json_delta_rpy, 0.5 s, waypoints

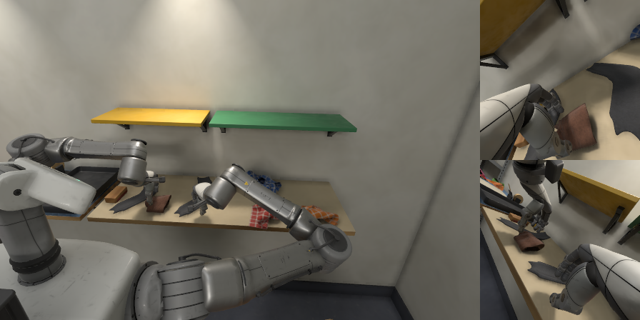R 523 -174 63, 30 16 -94, 82 46 34, 31, tips 15 27 134, 24 74 135, 6 75 135, -11 75 131. L 568 23 75, 17 4 -98, -96 -20 -18, 55, tips 13 -15 134, 25 -86 136, 7 -87 136, -12 -87 131. Base. Camera -238 -360 622, 91 4 -42, 5 -100 2

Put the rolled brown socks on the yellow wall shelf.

{"right": {"position": {"x": 0.2, "y": 0.3, "z": -0.1}, "thumb": {"thumb_x": -0.5, "thumb_y": 0.0, "thumb_z": 0.0}, "middle": {"middle_x": 0.0, "middle_y": 0.1, "middle_z": 0.0}}, "left": {"position": {"x": 3.9, "y": -0.7, "z": -4.5}, "rotation": {"roll": 0.1, "pitch": 0.3, "yaw": -1.0}, "grip": 0.68, "thumb": {"thumb_x": -1.0, "thumb_y": 9.2, "thumb_z": 0.0}, "index": {"index_x": 0.0, "index_y": -9.3, "index_z": 0.0}, "middle": {"middle_x": 0.0, "middle_y": -9.3, "middle_z": 0.0}, "ring": {"ring_x": 0.0, "ring_y": -9.3, "ring_z": 0.0}}, "base": {"forward": -0.2, "left": 0.0, "turn_left": 0.0}}
